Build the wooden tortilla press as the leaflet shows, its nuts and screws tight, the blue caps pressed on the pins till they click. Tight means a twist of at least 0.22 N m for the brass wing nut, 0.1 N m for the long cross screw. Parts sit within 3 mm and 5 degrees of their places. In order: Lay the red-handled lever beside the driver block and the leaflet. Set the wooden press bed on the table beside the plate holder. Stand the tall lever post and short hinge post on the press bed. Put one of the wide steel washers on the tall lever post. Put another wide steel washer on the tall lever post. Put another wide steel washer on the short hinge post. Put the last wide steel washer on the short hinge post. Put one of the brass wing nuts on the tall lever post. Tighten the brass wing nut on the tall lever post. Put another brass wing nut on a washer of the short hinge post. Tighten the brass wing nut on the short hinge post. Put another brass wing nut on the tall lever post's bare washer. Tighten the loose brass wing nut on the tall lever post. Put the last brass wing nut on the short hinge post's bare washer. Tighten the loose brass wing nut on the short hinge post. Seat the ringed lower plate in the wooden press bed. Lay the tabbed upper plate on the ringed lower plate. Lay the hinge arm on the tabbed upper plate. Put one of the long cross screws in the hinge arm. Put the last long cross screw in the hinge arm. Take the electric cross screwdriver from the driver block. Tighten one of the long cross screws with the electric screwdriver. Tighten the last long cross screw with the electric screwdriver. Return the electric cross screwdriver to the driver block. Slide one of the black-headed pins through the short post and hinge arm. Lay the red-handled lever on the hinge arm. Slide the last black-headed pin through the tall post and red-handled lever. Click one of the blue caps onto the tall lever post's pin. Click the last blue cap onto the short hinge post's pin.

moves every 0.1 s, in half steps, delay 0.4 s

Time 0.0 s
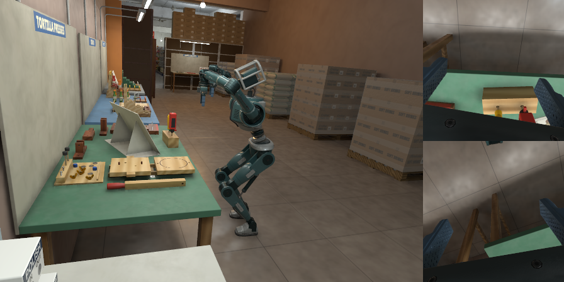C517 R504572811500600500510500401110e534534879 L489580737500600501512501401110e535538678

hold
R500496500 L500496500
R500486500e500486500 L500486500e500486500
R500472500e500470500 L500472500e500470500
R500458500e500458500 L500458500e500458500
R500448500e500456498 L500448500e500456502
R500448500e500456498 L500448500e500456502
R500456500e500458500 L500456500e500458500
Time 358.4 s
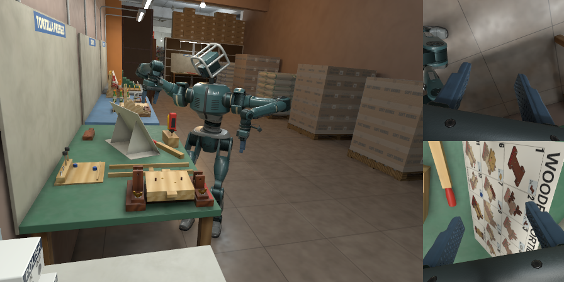C517 R409570649481598501438489422078e388528715 L557628633500600500471500404056e618558675

R396500526494516499500
R395500530494516499500e478516543
R398500534494516499500
R398500538494516499500
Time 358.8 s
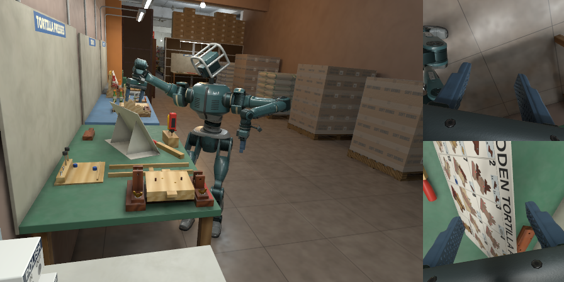C517 R385571652481598499429486431078e381533724 L556627633500600500471500404056e618558675

R399502544494516499500
R402500548496514500500
R406500552496514500500
R407500555496514500500
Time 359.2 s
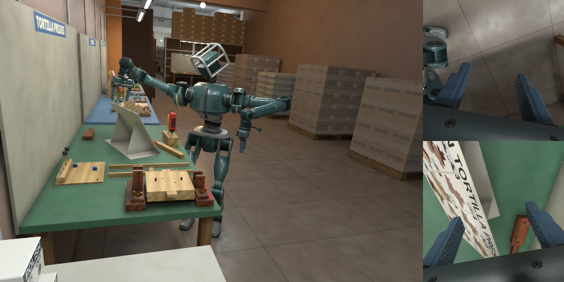C517 R363571659482598496421484441078e376538733 L557627633500600500471500404056e618558675

R409502559494514499500
R414504559494514499500e494510527
R421518559496512500500e494512527
R430536555497512501500
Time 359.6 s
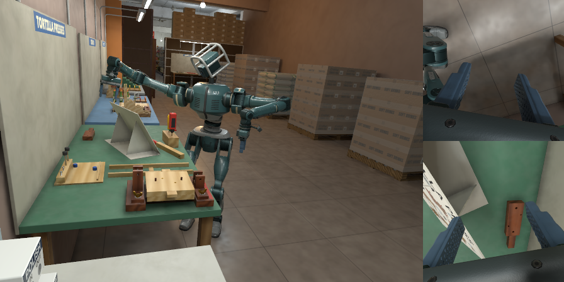C517 R342571670483598495415483450078e373542740 L557627633500600500471500404056e617558675

R443560548497510501500
R453578542497508498500
R458590541498506499500
R462594538498506499500
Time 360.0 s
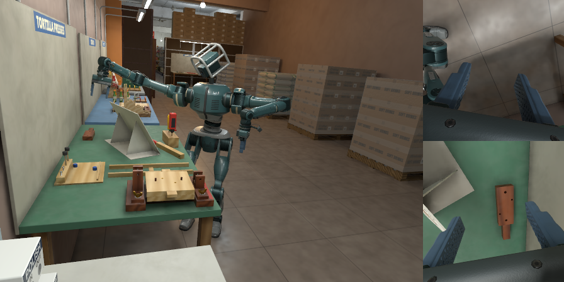C517 R324573683483598493411482459078e371545746 L557627633500600500471500404056e618558675

R462596538498506499500
R462594538497508498500
R463594541496508500500
R465594538497506501500
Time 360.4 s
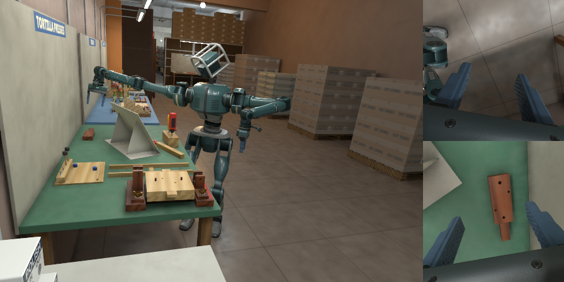C517 R314590692484598492408482465078e369553753 L556627633500600500471500404056e618558675

R467590530498504499500
R472584521498504499500
R481564510
R489544503
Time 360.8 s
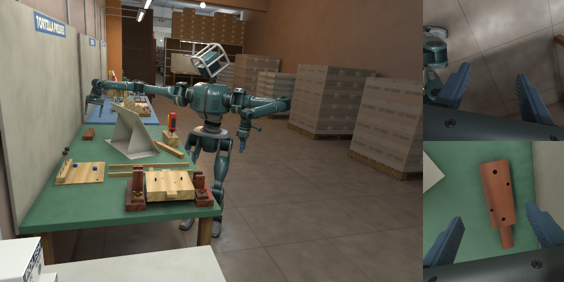C517 R306611701484598491406482470078e369561758 L556627633500600500471500404056e618558675

R496522500
hold
hold
hold
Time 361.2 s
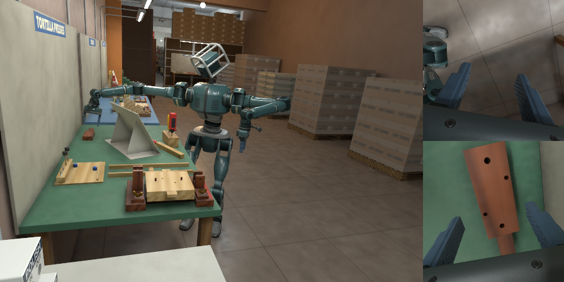C517 R301627705484598490406482472078e368563757 L556627633500600500471500404056e618558675

hold
R497512501500502500500
R493526501
R490542501
R488550500500502500500
R488550500
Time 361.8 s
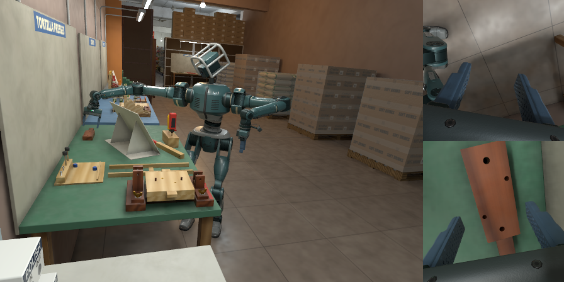C517 R300629705484598490406482472078e368564756 L556627633500600500471500404056e618558675

R489546499
R494532499
R497520498
R498508499
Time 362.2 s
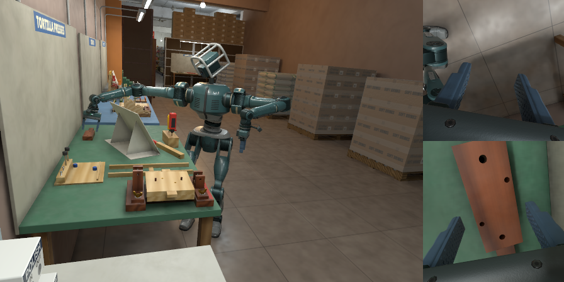C517 R298637705484598491405482473078e368565751 L556627633500600500471500404056e618558675

hold
R500500500
R500500500500500500470
hold
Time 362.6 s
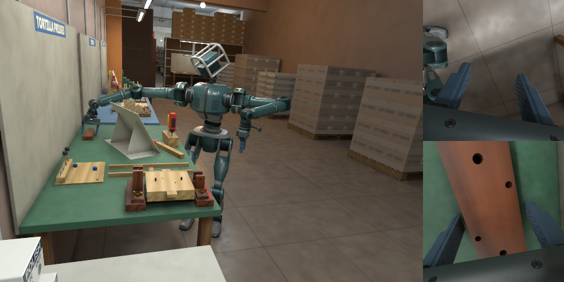C517 R297644705484598491405482474078e368568746 L556627633500600500471500404056e618558675

hold
hold
hold
R500492500
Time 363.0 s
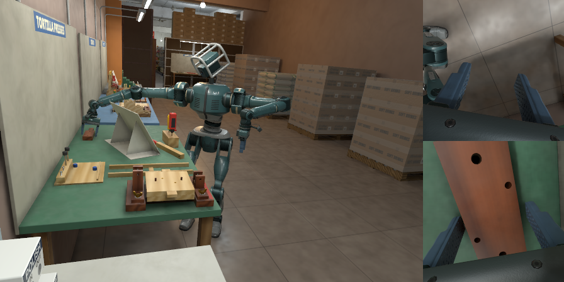C517 R297644705484598490405482474073e368569746 L556627633500600500471500404056e618558675

R500482500
R500462500
R500446500
R500446500
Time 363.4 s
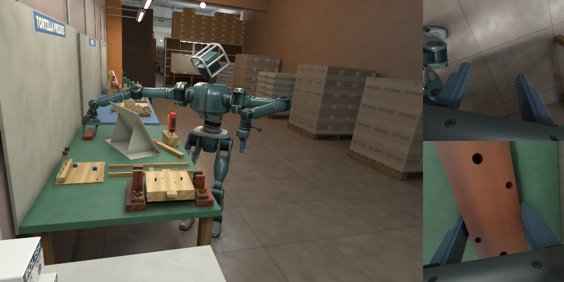C517 R297645705484598491405482474063e368569746 L557627633500600500471500404056e618558675

R500458500
R500476500
hold
hold
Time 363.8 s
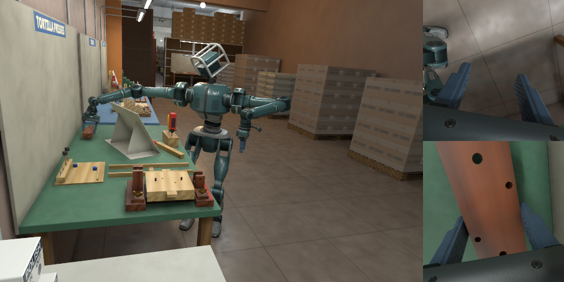C517 R297637705484598490405482474062e368566748 L556627633500600500471500404056e617558675

hold
R506484494
R510464490
R517438482
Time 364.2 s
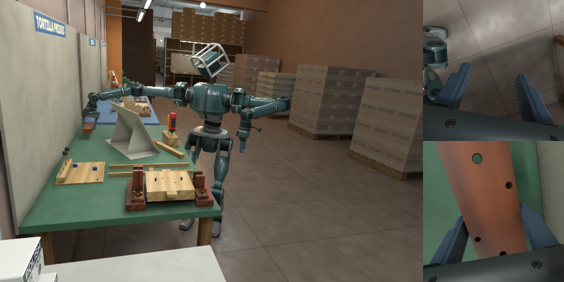C517 R297632705484598490405482474062e368564750 L556627633500600500471500404056e618558675

R523418476
R527402469
R528396467
R529396468
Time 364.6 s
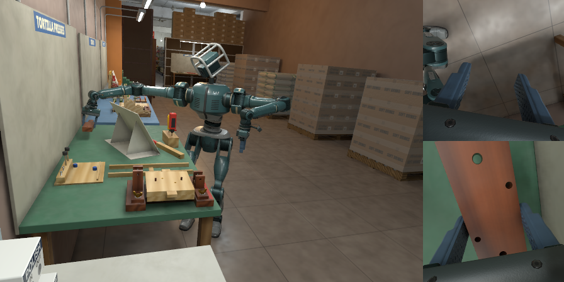C517 R298627703484598491405482474062e368563751 L556627633500600500471500404056e617558675

R529398468
R529394468
R528396467500498500500
R530398467
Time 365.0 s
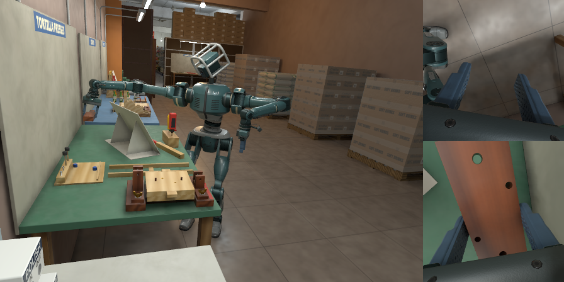C517 R304606697484598490405482474062e368559753 L556627633500600500471500404056e618558675

R533404466e514452464
R542418459e514454467
R553440452
R568468442
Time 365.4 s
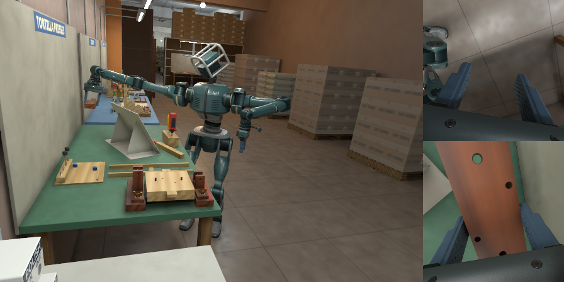C517 R310584690484598490405482474062e369552748 L556627633500600500471500404056e617558675

R580486435
R588496435
R590498434
R592498439
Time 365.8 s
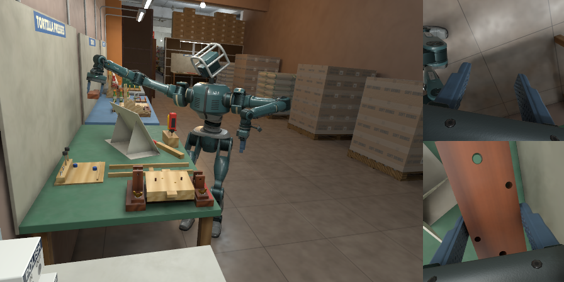C517 R320569680484598490405482474062e372544741 L556627633500600500471500404056e617558675

R596498440e510484474
R598498445e512484475
R598498450e513482468
R600498453
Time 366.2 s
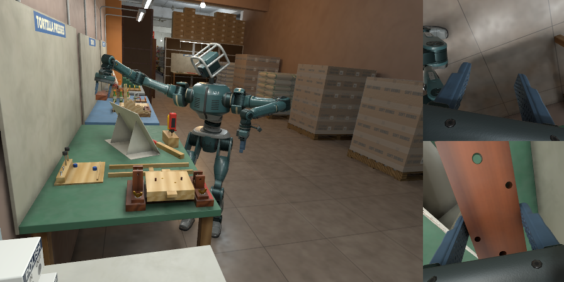C517 R339568666484598490405482474062e373543738 L556627633500600500471500404056e617558675

R601498456
R603498460
R603498464
R608498467502500501500
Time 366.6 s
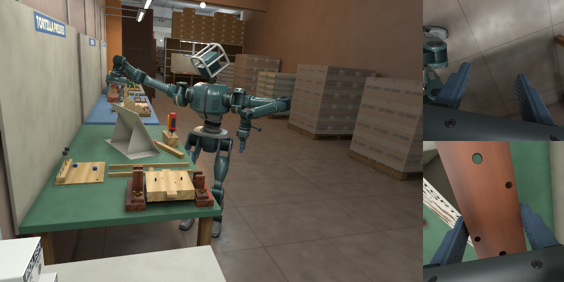C517 R360568655484598490405482474062e375539732 L556627633500600500471500404056e617558675

R609498470e530476459
R608498476e531476462
R610496480e532478463 L500500500
R610498484e535480462
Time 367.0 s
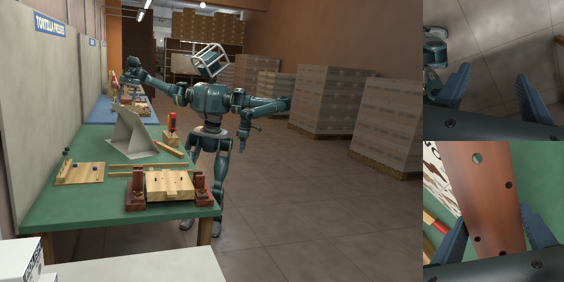C517 R382568646484598490405482474062e379536724 L556627633500600500471500404056e617558675

R609500486
R606504491
R600512495
R586534498
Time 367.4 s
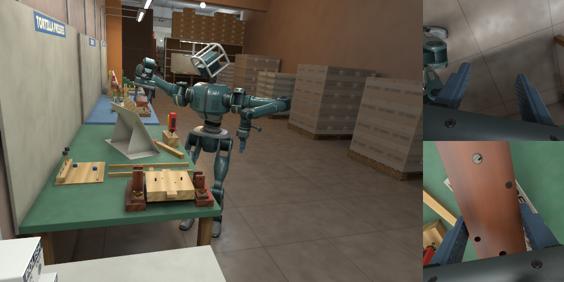C517 R406568641484598490405482474062e386532716 L556627633500600500471500404056e617558675

R569558500
R556584502
R547596502e507524476
R542600503e508526474
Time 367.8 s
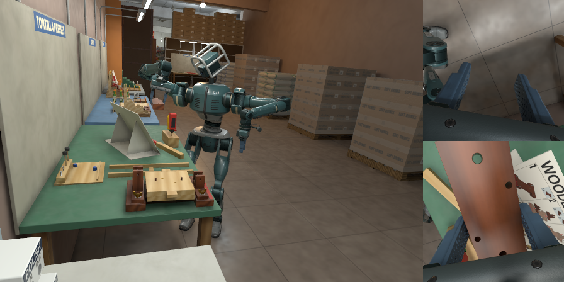C517 R428570639484598490405482474062e394528707 L556627633500600500471500404056e617558675

R542600503e509532473
R539596504e516534468
R537588503
R527564501
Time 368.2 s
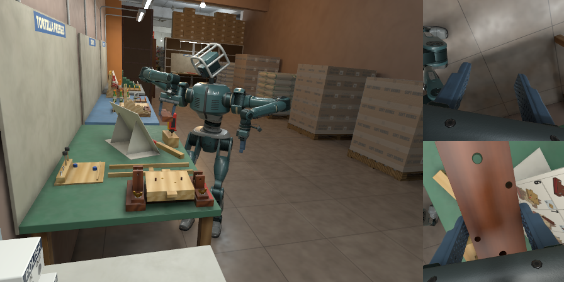C517 R440589639484598490405482474062e397532701 L556627633500600500471500404056e617558675

R518544501
R509520500
R503504502
hold
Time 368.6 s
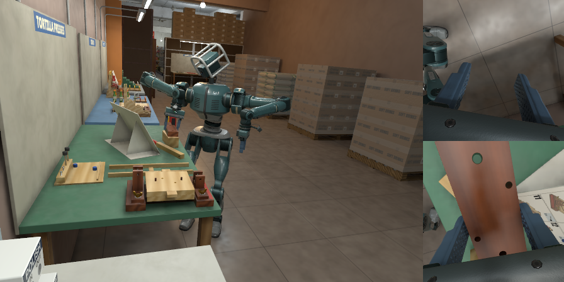C517 R448609640484598490405482473062e400539694 L556627633500600500471500404056e617558675

hold
hold
hold
hold
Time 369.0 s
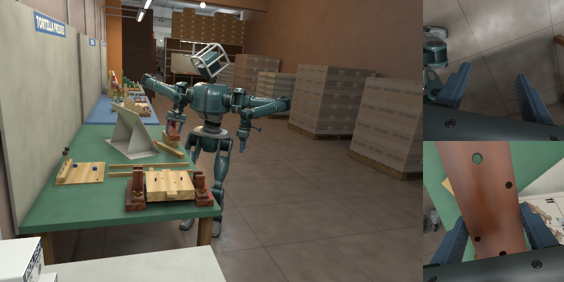C517 R450613640484598490405482473062e401542692 L556627633500600500471500404056e617558675

B501502499
B501504497
B502505496
B503507495
B504509494
B504511492
B505512491
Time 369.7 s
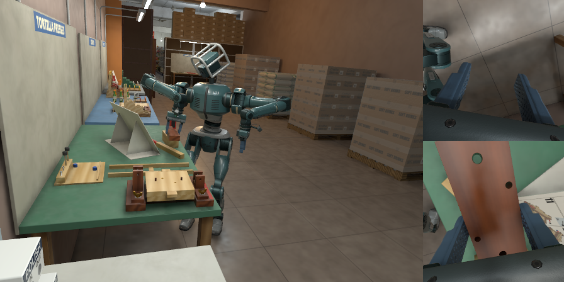C517 R450613640484598490405482474062e402542692 L557627633500600500470500405056e618558674

B506514490
B506516489
B507518487
B508519486
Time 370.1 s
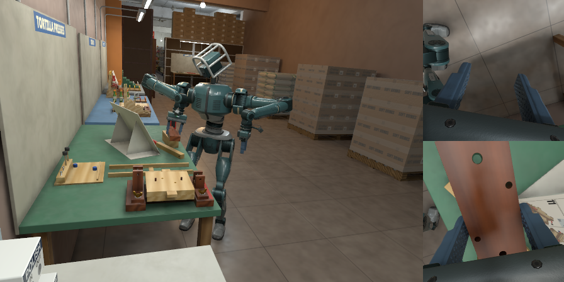C517 R451613639484598491405482475062e404542692 L558627629500600500468500405056e620558669

B508520485
B509522484
B510524482
B510525481
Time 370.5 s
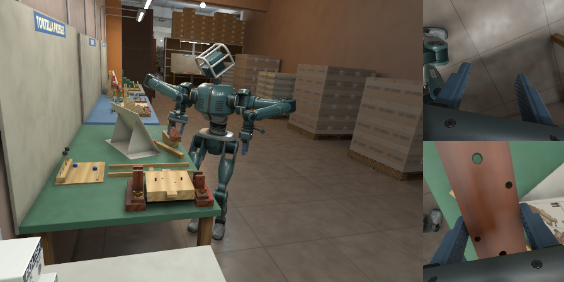C517 R453613636484598491404482479062e408542691 L559627623500600500465500406056e623558661

B511527480
B511528480
B512529479
B513530478
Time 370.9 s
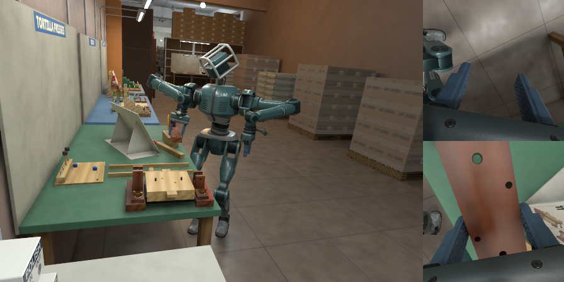C517 R456613633483598492403482483062e413542690 L561627615500600500461500408056e626558649

B513532477
B513533476
B514534475
B515534474
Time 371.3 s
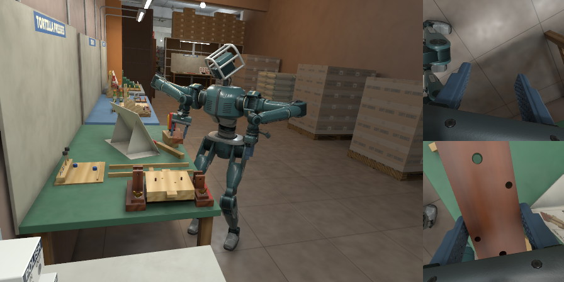C517 R459613628483598493402482489062e420542687 L563627604500600500455500411056e630558634

B515536474
B515537473
B515538473
B516538472
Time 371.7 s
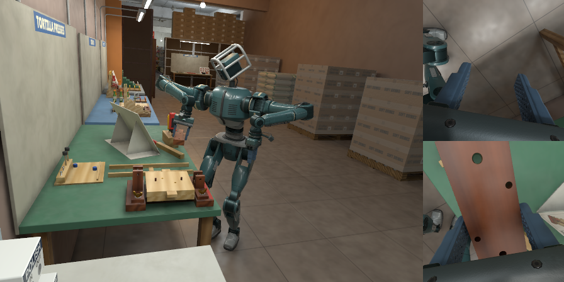C517 R463613622482598494402482496062e428542684 L565627590500600500449500414056e634558616

B517538472
B517539471
B517540470
B517540470
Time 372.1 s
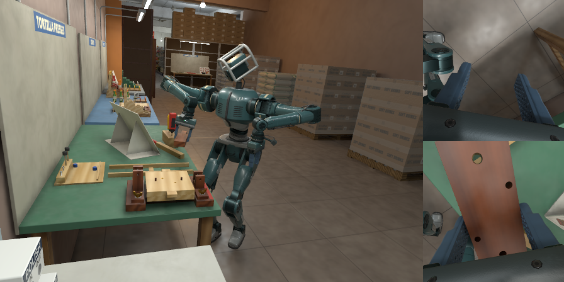C517 R466613616482598496402482504062e436542680 L565627576500600500442500418056e636558596

B517541470
B517542470
B517541470
B517540470
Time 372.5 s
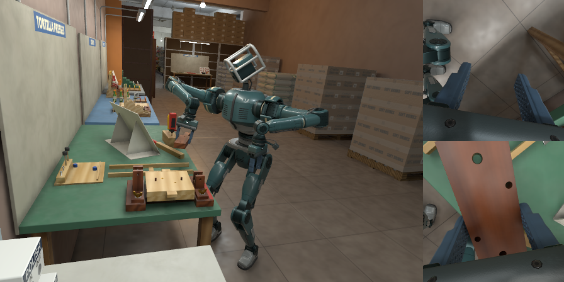C517 R469613608482598497402482513062e445542675 L564627560500600500435500424056e636558574

B517541470
B517541470
B517541470
B517541470
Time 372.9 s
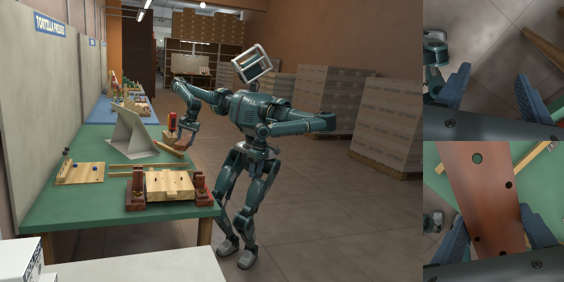C517 R472613600481598499404482521062e453542669 L562627543500600500429500430056e635558551

B517540471
B517540471
B517540471
B516539471
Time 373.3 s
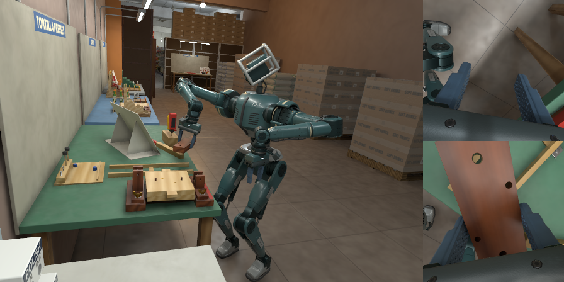C517 R473613592481598500406482530062e461542662 L558627527500600500423500437056e632558528

B516538472
B516538472
B516537473
B515536474
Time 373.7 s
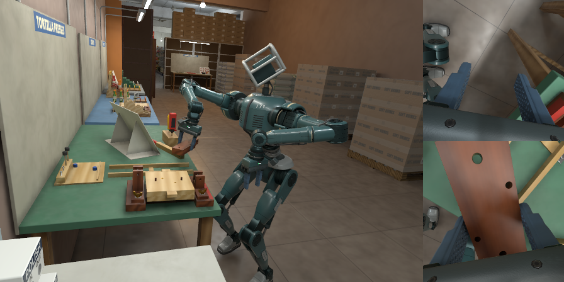C517 R474613583482598502409482538062e468542654 L553627511500600500417500444056e626558505

B514535474
B514534475
B514533475
B514532476
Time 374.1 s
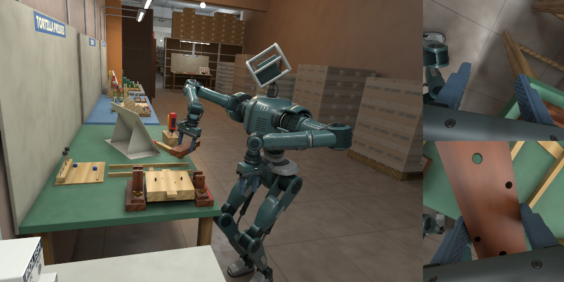C517 R474613575482598504413482546062e474542647 L547627497500600500413500451056e619558485

B513531477
B512530478
B511528480
B511527481
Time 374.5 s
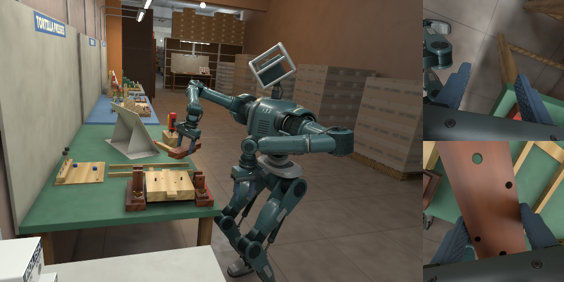C517 R474613568482598505417482552062e479542639 L540627485500600500409500458056e612558467

B510526481
B510524482
B509522484
B509522485
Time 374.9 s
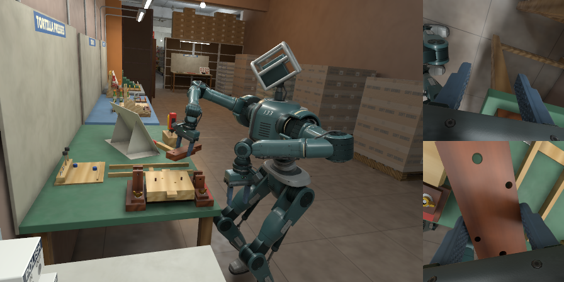C517 R473613562483598506420482558062e483542633 L534627474500600500407500464056e604558452

B508520486
B507518486
B506516487
B506515489
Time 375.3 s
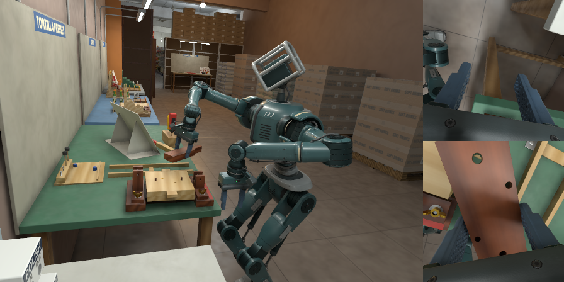C517 R472613557483598507423482562062e486542627 L528627466500600500405500469056e597558441

B506513491
B505511492
B504509493
B503508495
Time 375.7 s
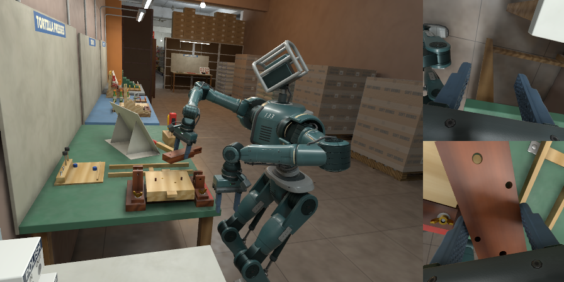C517 R471613554483598508426482565062e488542623 L523627460500600500404500473056e591558432

B502506496
B501504497
hold
hold
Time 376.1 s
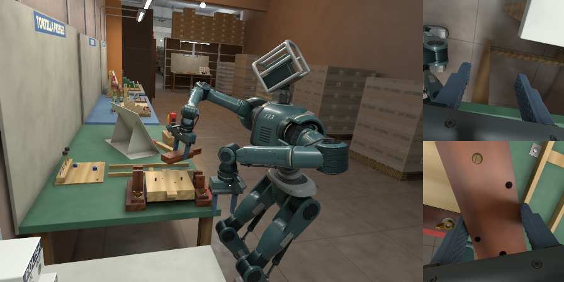C517 R470613551483598508428482567062e489542620 L520627457500600500403500475056e587558427

hold
R500494500 L500496500
R500482500e500484500 L500484500e500484500
R500466500e500466500 L500466500e500466500
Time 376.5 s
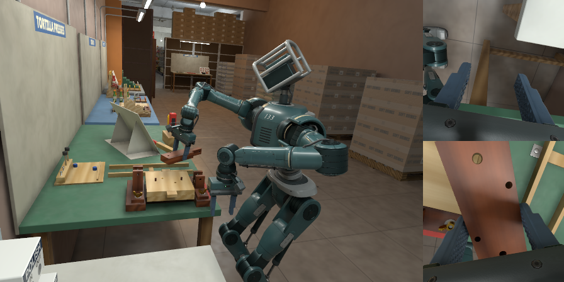C517 R470613550484598508428482567062e490542619 L519627455500600500403500476056e586558425

R500454500e500456500 L500456500e500456500
R500456500e500456500 L500456500e500458500
R500462500e500460500 L500464500e500460500
R502478499e499476498 L500480500e500474500
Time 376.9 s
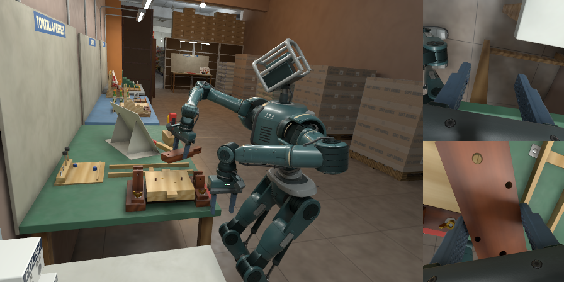C517 R470610550484598508428482567062e490541619 L519625456500600500403500476056e586557425

L500494500
hold
hold
hold
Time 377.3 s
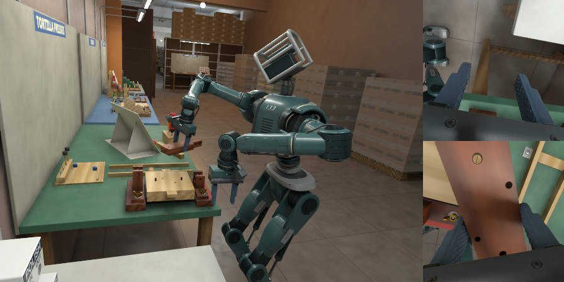C517 R470602550483598508428482567062e490532619 L519616456500600500403500476056e586548425

E503500
E520500
E550500
E585500
E613500
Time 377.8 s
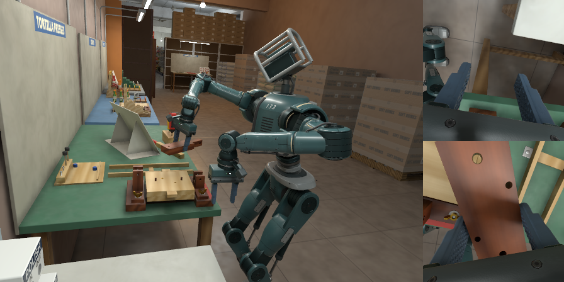C517 R470602550484598508428482567062e489531619 L519616456500600500403500476056e586546425

E626500
E622500
E600500
E565500
